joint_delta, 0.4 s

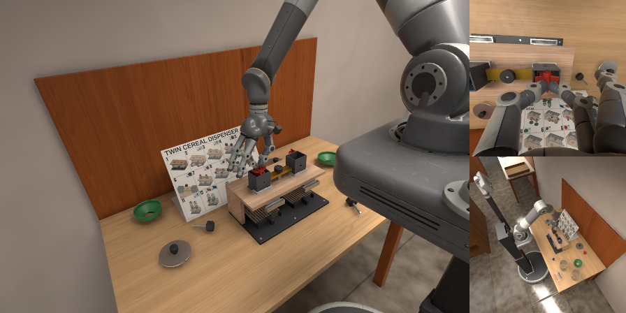R joints 19 39 31 119 -33 37 -71, 495 89 248, -8 11 -99, 2 99 11, 0, tips 0 -12 175, 30 96 176, 0 9 178, -30 95 177. Torso joints 920. Base. Camera -93 524 678, 76 -44 -48, -54 -84 -8

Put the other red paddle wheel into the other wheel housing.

R483489478534492423547500t500509496i500500500m500485493r500500500 B500500500
